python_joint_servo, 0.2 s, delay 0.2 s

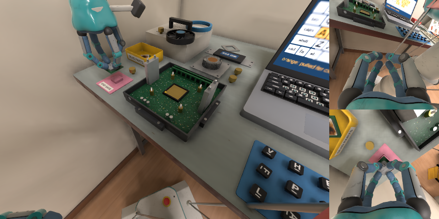R joints 100 18 -105 75 109 -62 -49, 468 -5 908, 0 0 -100, -48 88 0, 17, tips 0 -15 121, 16 0 122, 0 16 122, -17 0 122. L joints -16 55 -45 134 -84 23 -102, 170 99 872, 19 -95 -26, -33 -31 89, 13, tips 0 14 123, 13 0 124, 0 -13 124, -13 0 123. Torso joints 476. Base. Head -21 50. Camera 148 -28 1065, 60 -23 -77, -36 -93 0
right.servo_j([1.749, 0.310, -1.838, 1.307, 1.908, -1.079, -0.857])
right.gripper.move(0.017)
right.move_thumb(0.000, -0.015, 0.121)
right.move_index(0.016, 0.000, 0.122)
right.move_middle(0.000, 0.016, 0.122)
right.move_ring(-0.017, 0.000, 0.122)
left.servo_j([-0.283, 0.963, -0.777, 2.339, -1.464, 0.406, -1.777])
left.gripper.move(0.013)
left.move_thumb(0.000, 0.014, 0.123)
left.move_index(0.013, 0.000, 0.124)
left.move_middle(0.000, -0.013, 0.124)
left.move_ring(-0.013, 0.000, 0.123)
torso.move(0.476)
base.move(0.000, 0.000, 0.000)
head.move(-0.372, 0.873)

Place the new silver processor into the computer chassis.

right.servo_j([1.849, 0.463, -1.823, 1.540, 1.926, -1.089, -0.781])
right.gripper.move(0.003)
right.move_thumb(0.000, -0.006, 0.117)
right.move_index(0.000, 0.000, 0.114)
right.move_middle(0.000, 0.000, 0.113)
right.move_ring(-0.001, 0.000, 0.113)
left.servo_j([-0.283, 0.962, -0.778, 2.337, -1.464, 0.407, -1.779])
left.move_index(0.014, 0.000, 0.124)
